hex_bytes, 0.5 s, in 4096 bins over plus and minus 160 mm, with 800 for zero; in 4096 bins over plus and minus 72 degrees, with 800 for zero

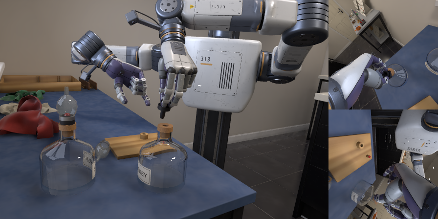R -71 159 703, 42 60 -68, 77 16 62, 44, tips 15 6 124, 15 87 125, 6 43 73, -10 40 65, -21 39 59. L 13 121 570, -10 99 8, -34 -11 93, 15, tips 15 -32 124, 24 -62 125, 6 -61 125, -10 -43 55, -22 -42 51. Base. Camera 1126, 2 25 97, 100 -7 0

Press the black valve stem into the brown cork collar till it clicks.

82B7E17AE7E88588098A280080080080080080080080B8108017FB80C80080080081F7677E58B9799840FEE800800800800800800800800800800800800800800800800800800
